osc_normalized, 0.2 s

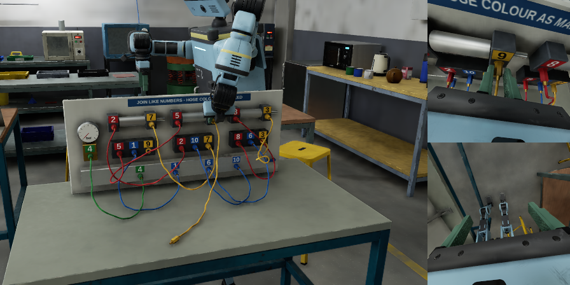R 346 -120 326, 0 0 -100, 0 -100 0, 110. L 160 376 273, -8 -78 -62, -100 9 1, 19. Base. Camera 656 1836 671, -31 -90 -30, -95 32 1

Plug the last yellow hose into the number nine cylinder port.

[0.000, 0.000, 0.000, 0.000, 0.000, 0.000, -1.00, 0.003, -0.012, -0.001, -0.013, 0.003, 0.000, 0.53, 0.000, 0.002, 0.001]
